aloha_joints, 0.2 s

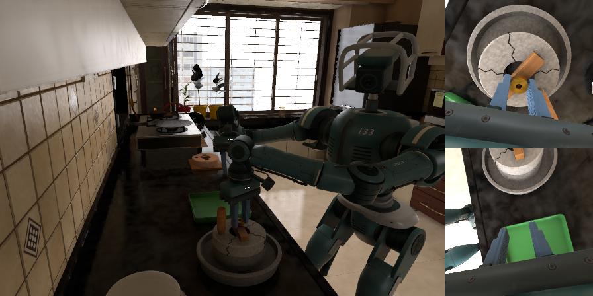R joints 65 45 -41 103 -91 98 -23, 481 -176 184, 13 44 -89, 96 -27 1, 35. L joints 86 5 -71 54 -104 103 149, 575 41 126, -1 1 -100, 98 21 -1, 27. Torso joints 346. Base. Camera 967 672 552, -45 -85 -28, -89 46 1
[1.496, 0.095, -1.243, 0.948, -1.823, 1.795, 2.595, 0.25, 1.135, 0.778, -0.710, 1.791, -1.583, 1.715, -0.407, 0.32, 0.346, 0.000, 0.000, 0.000]

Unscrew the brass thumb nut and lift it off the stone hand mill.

[1.496, 0.095, -1.243, 0.949, -1.823, 1.794, 2.594, 0.39, 1.134, 0.779, -0.710, 1.790, -1.582, 1.715, -0.407, 0.32, 0.347, 0.000, 0.000, 0.000]
